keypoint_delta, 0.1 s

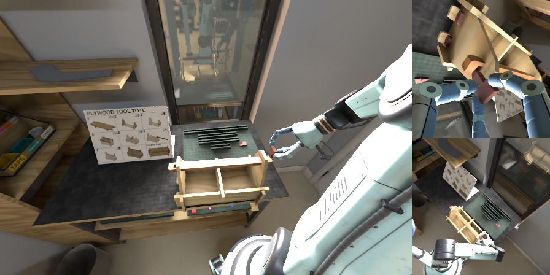R 263 423 342, -59 81 4, -80 -58 -14, 24, tips 0 -15 142, 22 7 145, -21 7 144. Base. Camera 696, 0 72 70, 100 0 0

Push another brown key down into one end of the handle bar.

R500502500484490498509506502t500501499i486498495m513497495 B500500500
